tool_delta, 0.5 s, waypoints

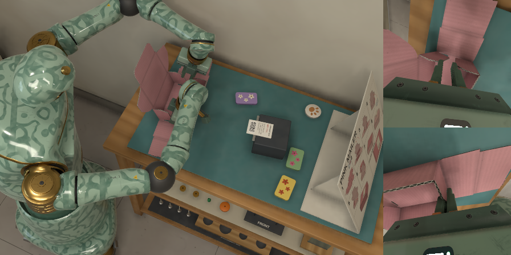R -48 1318 769, -33 94 10, -28 0 -96, 2. L 1 1273 929, -23 97 7, 93 24 -28, 20. Base. Camera 1358, 1 87 49, 100 -1 0

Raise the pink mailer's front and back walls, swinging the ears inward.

R502499502500500500498 L504499474487500500502 B500500500
